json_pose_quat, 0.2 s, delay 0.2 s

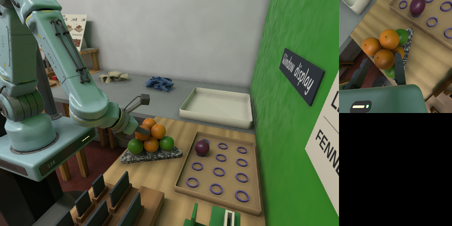R 540 35 111, 43 63 -64, 79 -61 -8, 59. Base. Camera 773 -408 426, -29 85 -45, 94 33 2
{"arm": {"position": [0.540, 0.035, 0.111], "rotation": [0.217, -0.822, -0.382, -0.362], "gripper": 0.059}, "base": [0.000, 0.000, 0.000]}

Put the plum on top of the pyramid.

{"arm": {"position": [0.616, 0.044, 0.131], "rotation": [0.220, -0.833, -0.389, -0.326]}}
